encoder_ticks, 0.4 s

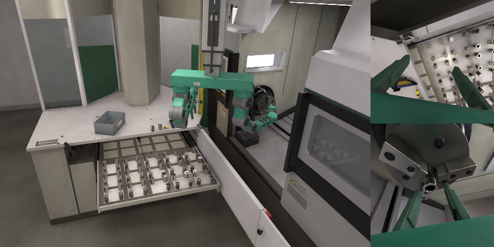R joints 33 2 38 50 100 -40 10, 673 -510 464, 100 2 0, 0 0 100, 50. L joints -2 -55 82 91 124 150 -150, 345 204 454, 8 -9 -99, -100 4 -9, 104. Torso joints 484. Base. Camera -1933 -245 1497, 87 20 -44, 23 -97 0
2423,2068,2485,2611,3191,1594,2161,50,2029,1427,2980,3087,3456,3756,338,104,484,0,0,2048

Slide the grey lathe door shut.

2495,1941,2556,2707,3134,1507,2231,70,2029,1427,2980,3087,3456,3756,338,104,484,0,0,2048
